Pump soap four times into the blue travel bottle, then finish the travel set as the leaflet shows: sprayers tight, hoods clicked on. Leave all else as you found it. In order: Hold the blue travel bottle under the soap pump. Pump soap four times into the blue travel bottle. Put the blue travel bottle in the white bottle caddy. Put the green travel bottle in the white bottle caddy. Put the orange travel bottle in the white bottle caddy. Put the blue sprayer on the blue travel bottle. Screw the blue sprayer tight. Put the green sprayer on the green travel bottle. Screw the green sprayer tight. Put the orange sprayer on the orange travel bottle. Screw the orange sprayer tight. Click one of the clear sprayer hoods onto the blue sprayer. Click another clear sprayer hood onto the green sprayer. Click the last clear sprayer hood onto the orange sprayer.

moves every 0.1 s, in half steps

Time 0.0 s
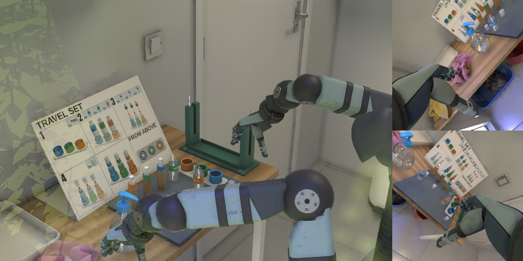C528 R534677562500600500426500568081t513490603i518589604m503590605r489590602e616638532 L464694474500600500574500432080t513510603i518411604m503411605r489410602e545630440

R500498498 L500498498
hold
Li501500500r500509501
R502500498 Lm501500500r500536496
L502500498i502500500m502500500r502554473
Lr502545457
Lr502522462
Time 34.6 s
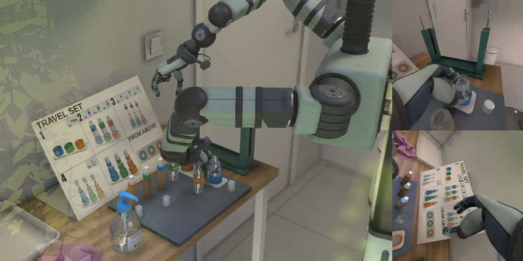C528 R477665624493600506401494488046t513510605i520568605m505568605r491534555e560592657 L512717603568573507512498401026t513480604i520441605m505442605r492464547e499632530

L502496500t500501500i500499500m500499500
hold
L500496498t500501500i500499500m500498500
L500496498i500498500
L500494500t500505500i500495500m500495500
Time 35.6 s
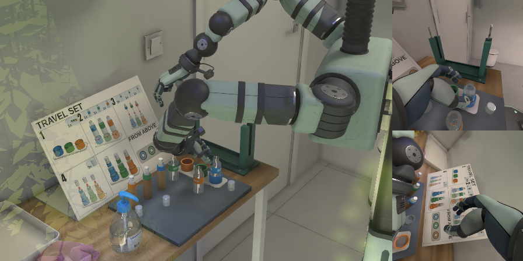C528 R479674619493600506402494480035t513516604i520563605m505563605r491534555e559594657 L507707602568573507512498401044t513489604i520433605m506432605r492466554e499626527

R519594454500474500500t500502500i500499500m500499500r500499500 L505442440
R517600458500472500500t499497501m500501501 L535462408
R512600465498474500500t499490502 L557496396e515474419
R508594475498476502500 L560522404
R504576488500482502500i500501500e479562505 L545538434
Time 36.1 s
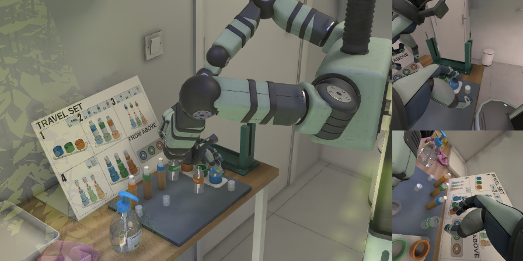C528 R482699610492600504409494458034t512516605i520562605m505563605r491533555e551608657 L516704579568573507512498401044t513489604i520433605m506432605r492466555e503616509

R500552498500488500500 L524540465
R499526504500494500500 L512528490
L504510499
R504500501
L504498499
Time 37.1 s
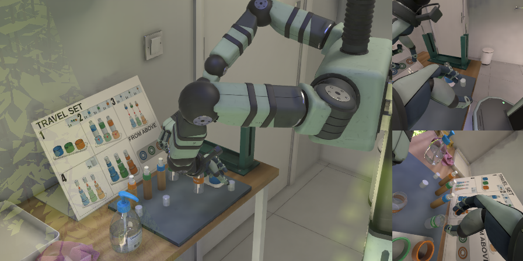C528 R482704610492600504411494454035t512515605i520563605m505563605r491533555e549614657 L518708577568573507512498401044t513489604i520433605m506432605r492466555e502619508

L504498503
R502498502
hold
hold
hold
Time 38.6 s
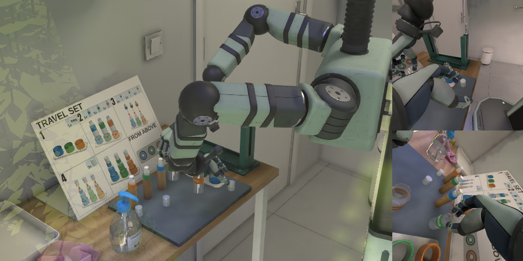C528 R480712609491600503412494454020t513523604i520556605m505555605r491534555e547620656 L518708577568573507512498401044t513489604i520433605m506432605r492466555e502619508

Rt500504500i500495500
Ri500495500m500496500
Rt500499500i500499500m500501500
Rt500503499i499497499m500499499
Rt501505498m500499499r500500497
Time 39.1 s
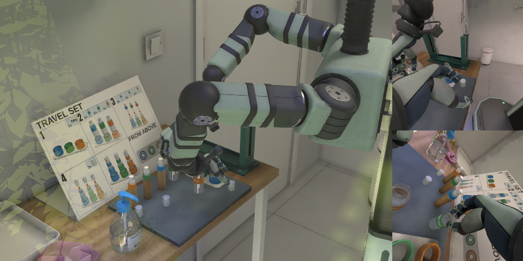C528 R480712609491600503412494454015t512524604i520551605m505552604r491534555e547620656 L518708577568573507512498401044t513489604i520433605m506432605r492466555e502619508

Rt501505499
hold
Ri500496499m500498500r500500498
R502496500t501506499r500500498
R504482501i500495499r500500498
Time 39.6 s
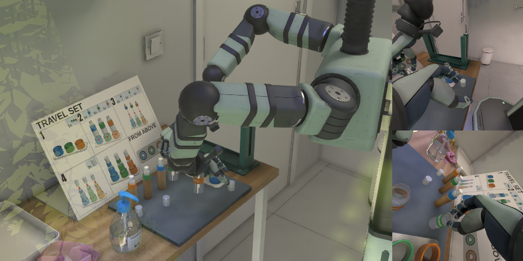C528 R480712609491600503412494454013t513526604i520551605m505550605r491534551e547620656 L518708577568573507512498401044t513489604i520433605m506432605r492466555e502619508

R510464502t501507498i499495499m500498499r500500498
R535448508m500497499r500501498
R563442512t501507498r500501498
R587452516e543452545
R593470517t501508498i499494498m500497499r500501498e543470547
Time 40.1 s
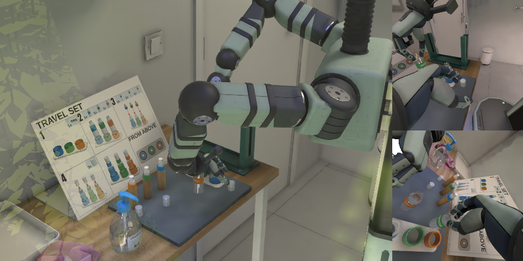C528 R494700612491600503412493454012t513526604i520551605m505550604r491535548e554609663 L518708577568573507512498401044t513489604i520433605m506432605r492466555e502619508

R573492513t501510498m500496499
R545508509t501511497i499493498
R522510503t501507498i499495499m500498499
R510506502 L500500500
hold
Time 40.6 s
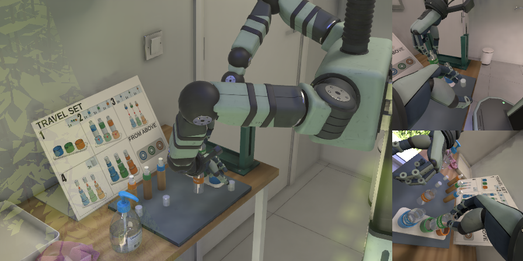C528 R502701613491600503412494454012t513526604i520551606m505550605r491536547e558608668 L518708577568573507512498401044t513489604i520433605m506432605r492466555e502619508

hold
hold
R504510501
R506522501
R506534499
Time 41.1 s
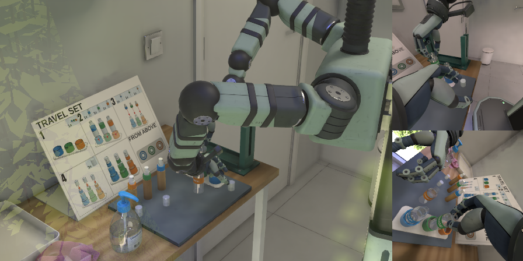C528 R503704613491600503412494454012t513526604i520551606m505550605r491536547e558610668 L518708577568573507512498401044t513489604i520433605m506432605r492466555e502619508

R502538498
R504540501
R507544507i499494498
R506544513t500505499r500500501
Rt500506499i499494498r500499502
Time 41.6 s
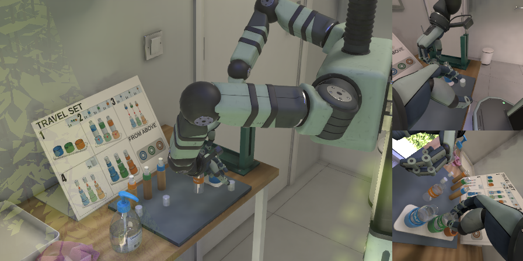C528 R502711614491600503412494454012t512526604i520551606m505550604r491536547e555615667 L518709577568573507512498401044t513489604i520433605m506432605r492466555e502619508

Rt501506499
Rt501507499i499495499m500498500
Rr500500501
hold
Rt502508498m500497499
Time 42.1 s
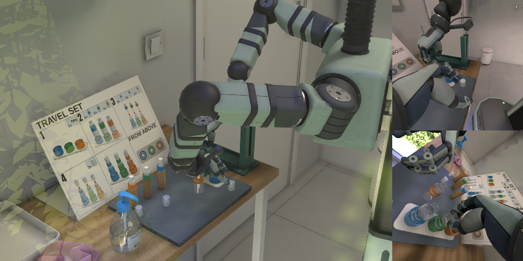C528 R502711613491600503412493454012t512526604i520551606m505550605r491535549e555616668 L518708577568573507512498401044t513489604i520433605m506432605r492466555e502619508

Rt502509497i499494498r500500499
Rt502511497m500496499r500501499
hold
Rt502508498i499495498m500497499r500500499 L505498497
Rt501503499i500498499m500499499r500499500 L508494487
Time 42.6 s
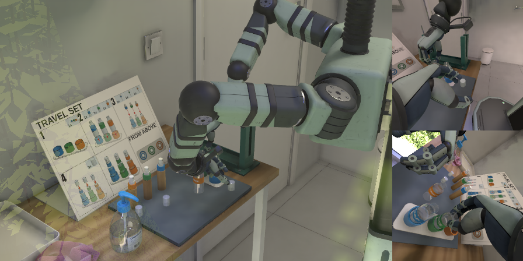C528 R502711613491600503412493454012t512527604i521552606m505550605r491536548e555616668 L519708577568573507512498401044t513489604i520433605m506432605r492466555e502619508

Rt500499500i500501500m500501500 L512490474
R504500499r500500501 L522488453
R504498499t500499500i500501500m500501500 L527490442
R504496499t500499500i500501500m500502500 L524500451
Rt500496500i500503500m500504500 L517510468
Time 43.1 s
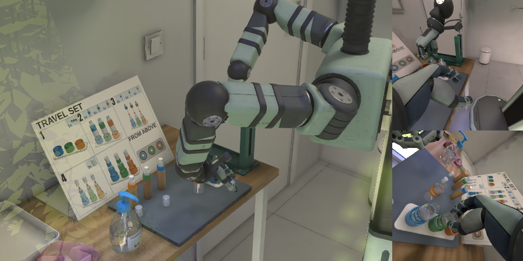C528 R503711613491600503412494454016t512525604i521553606m505552605r491535549e555616668 L523707565568573507512498401044t513489604i520433605m506432605r492466555e506615499

R502494500t500492500i499508500m500508500r500499502 L508510485
R502488500t501490500i499510499m500510500r500499504 L505506495
R504476501t501493500r500499504
R505464495500498502500t501497500r500499504
R503458466500492502500i500501500
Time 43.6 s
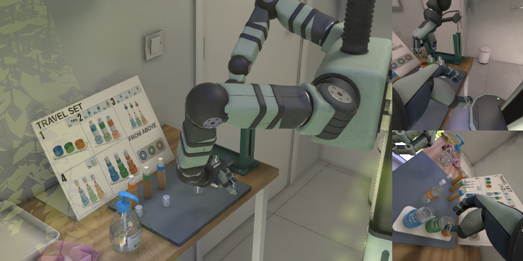C528 R503706612491600503412493453035t513515604i520564605m506562605r491534554e556612668 L524708564568573507512498401044t513489604i520433605m506432605r492466555e506616499

R500462435500484500500m500501500r500500502e483480467
R493478414500480498500e469494451
R489494413500482498500
R494510434500486500500
R498516463500490502500
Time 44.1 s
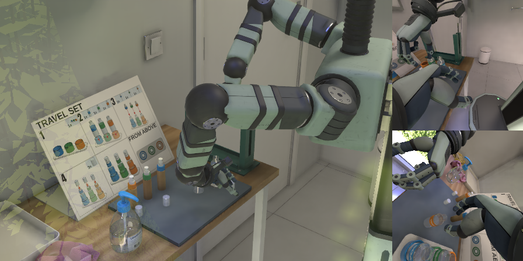C528 R501704593491600502420494441035t513515604i520563605m506563605r491534555e550610656 L524708564568573507512498401044t513489604i520433605m506432605r492466555e506616499

R500512486 L504498503
R501504496500498500500
hold
hold
hold
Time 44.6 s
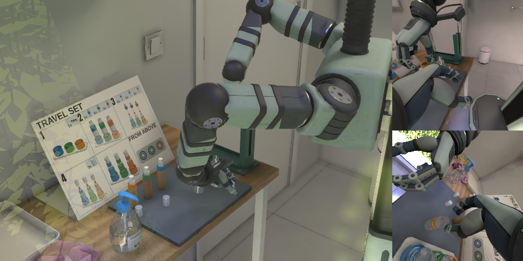C528 R500705592491600502421494439035t513515604i520563605m506563605r491534555e548612654 L524708564568573507512498401044t513489604i520433605m506432605r492466555e506616499

hold
R502514500
R500528500t500501500i500499500m500499500
R500534500t500502500
R498530502t500507500i500497500m500497500r500500499
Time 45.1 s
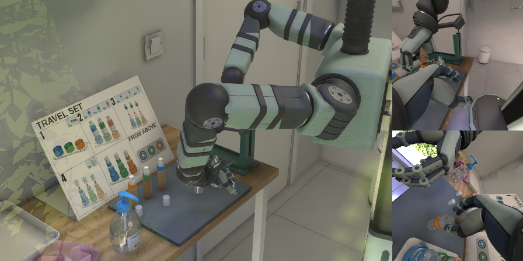C528 R500710592491600502421494439033t513517604i520563605m506562605r491534555e547615654 L524708564568573507512498401044t513489604i520433605m506432605r492466555e506616499

R500520502t500502500r501500500
R502508502t500504500i500495500m500495500
Rt500505500i500492500m500493500r500500501
Rt500509500i500490500m500490500
Rt500502500i500499500m500499500
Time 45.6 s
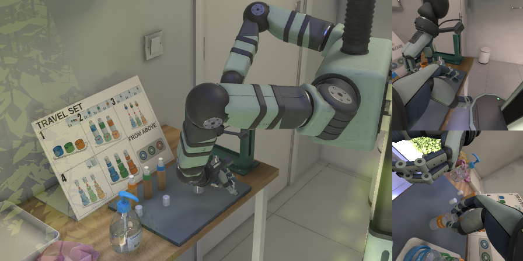C528 R500712592491600502421494439016t513525604i520553605m506553605r492534556e546618653 L524708564568573507512498401044t513489604i520433605m506432605r492466555e506616499

Rt500507498i500498499m500497499r500500498
Rt499500500i500499500m500499500r500500499
Rt500504499i500496499m500496499
Rt501507498i499494499m499495499r500500498
Rt501511497
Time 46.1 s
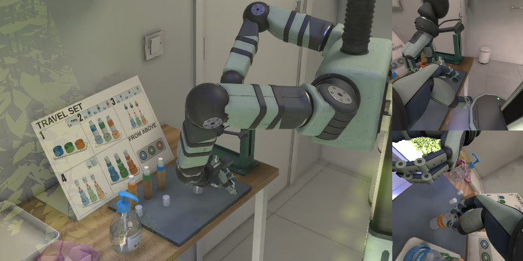C528 R500712592491600502421494439013t513526604i520552605m505551605r492534554e546618653 L524708564568573507512498401044t513489604i520433605m506432605r492466555e506616499

Rr500500498
Ri499495499m500496499r500500498
R502496502i499494498r500500498
R499482504m500495498r500500498
R492468511
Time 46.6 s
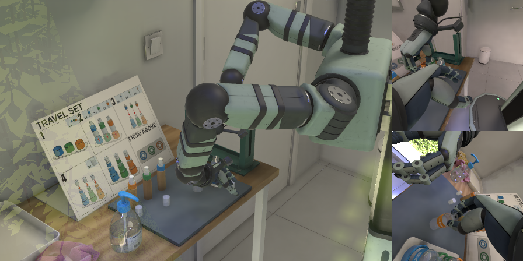C528 R499710592491600502421494439012t513527604i520552605m505551605r492534551e547617654 L524708564568573507512498401044t513489604i520433605m506432605r492466555e506616499

R470458534r500500498
R448456561e521480532
R442460584e524490540
R453466596r500501498
R478476602
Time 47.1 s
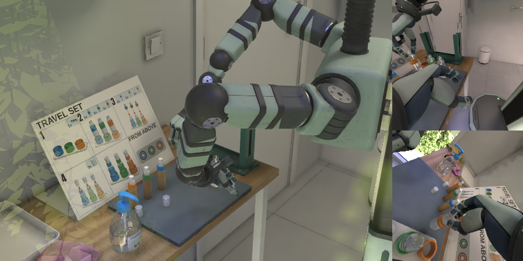C528 R487701611491600502421494439012t513527604i520552605m505551605r492535548e552612662 L524708564568573507512498401044t513489604i520433605m506432605r492466555e506616499

R503484598
R524496567
R532508531r500501499
R525508510
R512504502
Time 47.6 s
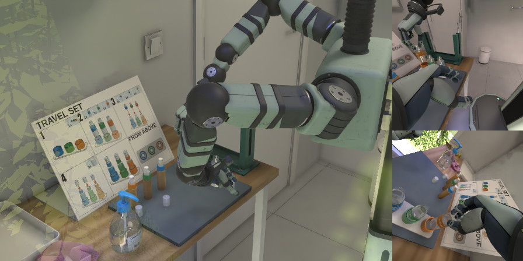C528 R492701623491600501421494439012t513527604i520552605m505551605r492536547e559610671 L524708564568573507512498401044t513489604i520433605m506432605r492466555e506616499

hold
hold
hold
hold
R502510498
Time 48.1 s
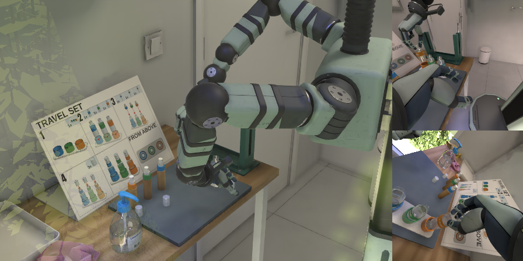C528 R492701623491600502421494439012t513527604i520552605m505551605r492536547e560610671 L524708564568573507512498401044t513489604i520433605m506432605r492466555e506616499

R502524498498500502500
R502536500
R502540502
R502536500
R502530498
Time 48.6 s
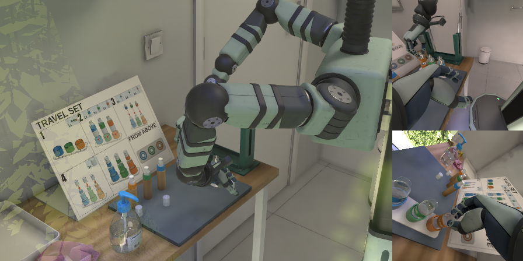C528 R492710623491600501421493439012t513527604i520552605m505551605r492536547e557616671 L524708564568573507512498401044t513489604i520433605m506432605r492466555e506616499

R502518498
hold
R504504501
hold
R504504501
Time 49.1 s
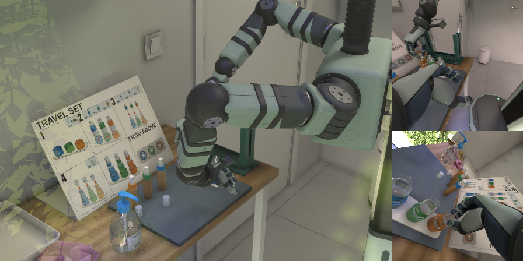C528 R491711622490600501421493439012t513527604i520551605m505551605r492536547e556618670 L524708564568573507512498401044t513489604i520433605m506432605r492466555e506616499

hold
Rt500507498i499496499m500497499 L502500502t500498500i500502500m500501500
Rt500502500i500499500m500499500 L497502508501492494500t500497500
R504502501t500499500i500501500m500501500 L490504515504480488500t500492500i499503500m500503500r500500499
L482510524505466479500t499500500i499500500m499500500r500500501
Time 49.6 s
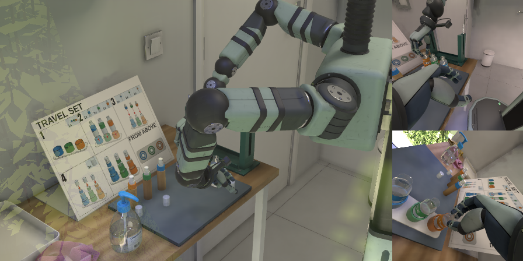C528 R491712623490600501421493439014t513525604i520552605m505551605r492536547e556618670 L522709567571569514521498402038t513485605i520435605m506434605r492466555e506618497

R504500501i500501500m500501500 L477514531509456471500t499501500m500501500
R504498501t500499500i500501500m500501500 L474518536513448468500r500500501
R504496501t500497500i500503500m500504500 L473518540517446468500t500501500
R504492501t500492500i500507500m500508500r500499502e503502505 L477518541521444469500
R504488501t500491500i500509500m500510500r500498505 L479518541525444471500
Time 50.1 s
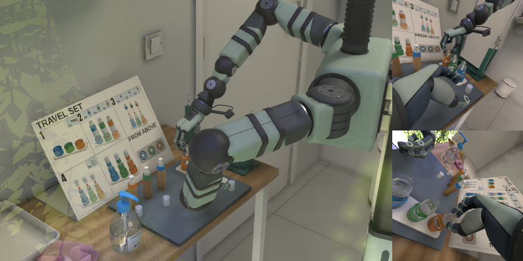C528 R492711623491600501421493439024t512520604i520557605m505557605r492535548e557618671 L515713578572542556562499421040t512487605i519434605m506434605r492466556e507637491

R506476501r500498506 L481518544526444474500
R501464494r500499505 L483518546528444476500
R482454473499500496500r500500504 L487516546531444481500
R464454448499500494500r500500503 L491516545531448485500
R445460427499500492500 L497510534524460488500
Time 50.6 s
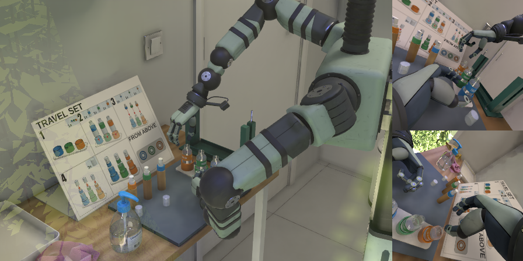C528 R487701615493600500421495439035t512515604i520563605m505563605r492534555e555612667 L510716590542511590590500457040t512487605i519434605m506434605r492466556e513662493

R438474417501500492500 L502506525515474492500
R436486415501500494500 L504502515509486497500
R441496422499500494500m501500500 L505500509
R458506445 L503498505502498500500
R477512468498500498500
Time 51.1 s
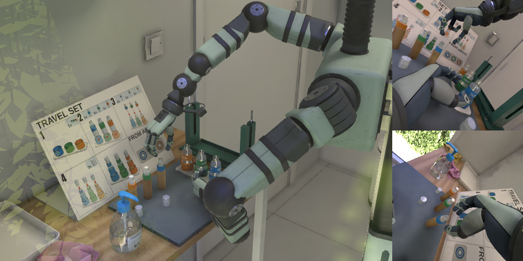C528 R472700597500600500421500439035t512515604i520563605m505563605r492534555e544615646 L509717592534505594594500466040t512487605i519434605m506434605r492466556e515669497

R492510489
R498504498
hold
hold
hold
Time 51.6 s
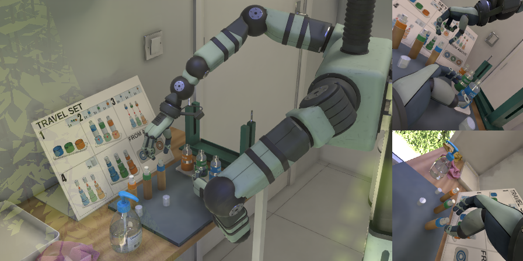C528 R471701596500600500420499439035t512515604i520563605m506563605r492534555e543617644 L510717593534505594594500466040t512487605i519434605m506434605r492466556e515669497

hold
R506510501 L506498511
R508524501502500500500e494524499 L508498524
R506536501 L513498536
R504540503t500501500i500499500m500499500 L514500541498498502500
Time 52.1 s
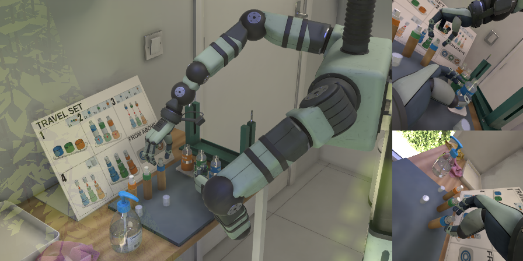C528 R472707596500600500421500439035t512515604i520563605m506563605r492534555e542621644 L511717598534505594594500466040t512487605i519434605m506434605r492466556e515670500

R504538501t500505500 L514502537
R504532501t501516497i499493499m499493499r500500498 L514500528500500500500
R504518501t500502500i500498500m500498500r500500501 L509500518
R502506500t500501501i500496501m500496501r500500501
Rt500495502i501498501m500497501r500500501
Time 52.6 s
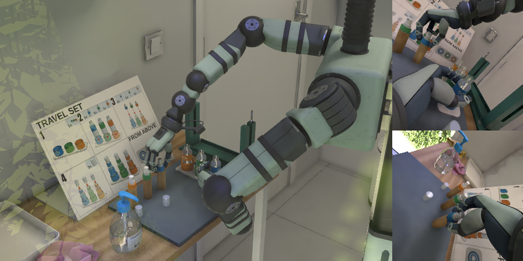C528 R472713596500600501421500439025t512521604i520558605m505558605r492534556e541625643 L513717603534505594594500466040t512487605i519434605m506434605r492466556e514673504

Ri500496500
Rt500498500i500494500m500495500
Rt501513497i499494498m500495498r500500499 Lt500496500i501503500m500503500
Rt503528490i498488496m500489495r500500498 Lt500493500i501507500m500507500
Rt500501500i501500500m500499500r500500501 Lt500490500i500510500m500509500
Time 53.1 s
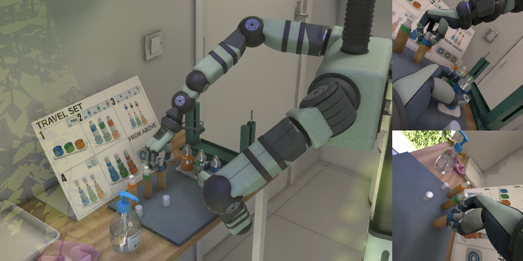C528 R472713596500600501421500439016t513525604i519553605m505553604r492534554e541625643 L513717603534505594594500466032t513483605i520438605m506438605r492466556e514673504

Rt501512497i499491498m500493498r500500499 Lt500498500i500503500m500502500
Rt502526489i498484494m499486494r500500498 Lt501489498i499505499m499504499r500500498
Rt505537481i497479491m499481490 Lt503473490i498511496m499511495
Rm499483491r500500498 Lt505461481i498519493m499518492r500500497
Rt505536481m500482491r500500498 Lt504463482
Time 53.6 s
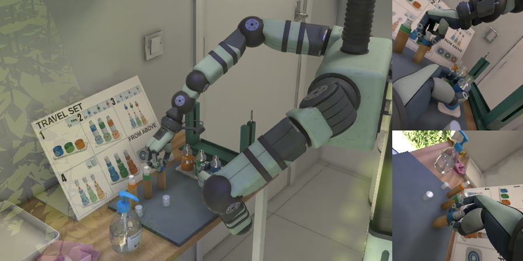C528 R472713596500600501420500439008t510528603i527549604m501547602r492534552e541625643 L513717603534505594594500466024t513478604i520441605m505441604r492466553e514673504

Rt506530485i491484493m502489495r500500498 Lt504464482i498521493m499520492r500500498
Rt508522491i490486494m503493497r500500498 Lt504464482r500500498
Rt508513496i490487495m502496498r500500498 L502498500r500500498
Rt507508498i492488496m502498499r500500498
Rt502505499i495489497m502501501r500501498 Lm501519492r500500498
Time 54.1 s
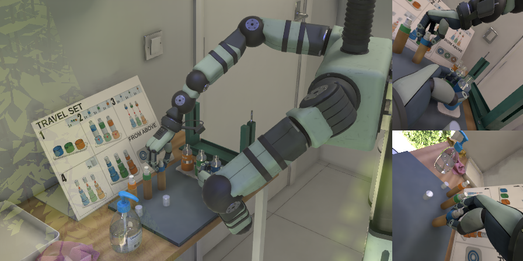C528 R472713596500600501420500439013t515526604i521555606m504546603r492534549e541625643 L513717603534505594594500466024t513478604i519441605m503441604r492466551e514673504

Rt500504499i497491498m501504502r500501498
Rt499503499i499492498m501505502
Rt498503499i499493498m501506502r500501500 Lt504463481r500499498
Rr500501501
R504490499t500508498i497489496m500502501
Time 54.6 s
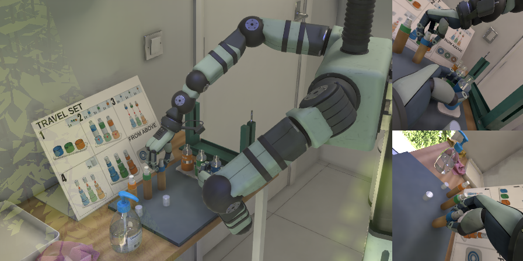C528 R472712596500600501421500439016t513523604i521554606m505551605r492535548e541625643 L513717603534505594594500466024t512478604i520442605m505441605r492465548e514673504

R504472501t502513497i497488496m500498499
R502450502t502511497i498490497r500500499 Lr500499499
R502434502
R506430501500494500500
R508434501500484498500r500501499
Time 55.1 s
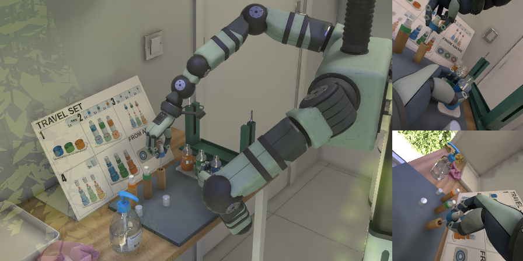C528 R472699596500600500422500437016t513524604i520553606m505550604r492536548e543616644 L513717603534505594594500466024t512478604i520442605m505441605r492464547e514673504

R515446504500468500500
R529458509500448500500
R543472513500436500500
R548480514500430500500t503512497i498489497
R549484512500430500500t503514496i498489496m500497499
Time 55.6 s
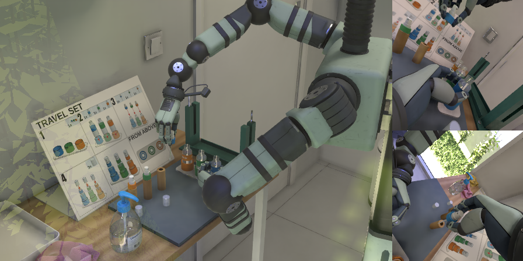C528 R481690598499600501463500407016t513524604i520553606m505550604r492537547e546610647 L513717603534505594594500466024t512478604i520442605m505441605r492464547e514673504

R549488510500430500500t503516496i498488496m500496499
R551490510500430498500t502516495
R551490512500430498500t502515496m500497499
R551490512500430500500t502516495
R551494512498430500500
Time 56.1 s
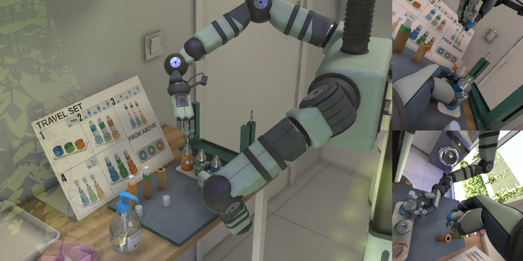C528 R493688600499600500525501403015t513524604i520553606m505550605r492537547e546608645 L513717603534505594594500466024t512478604i520442605m505441605r492464547e514673504

R551496512500430498500t502513496i499489496m500498499
R551496512500432498500t502514496
R551496512500432500500t502512496m500499499
R553498510500430500500t502511497i498490497
R551500510500430500500
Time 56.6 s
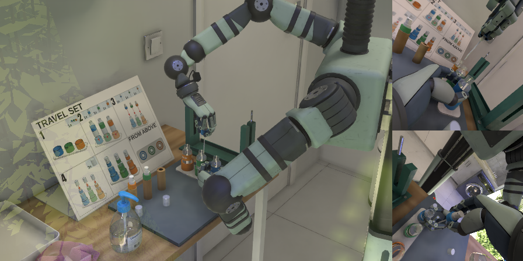C528 R505687603499600500577500436016t513524604i521553606m505550604r492537547e545604636 L513717603534505594594500466024t512478604i520442605m505441605r492464547e514673504

R549504512500434498500
R541508510500444498500
R527510506500460500500
R515508504500476500500
R508504503500488500500
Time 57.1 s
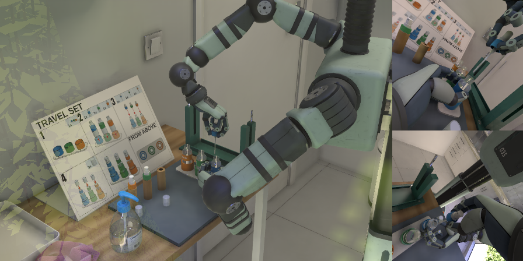C528 R512689605500600500595500470016t513524604i520553606m505550604r492537547e545602626 L513717603534505594594500466024t512478604i520442605m505441605r492464547e514673504

hold
hold
hold
R506502501504500499500
R508504503506500499500
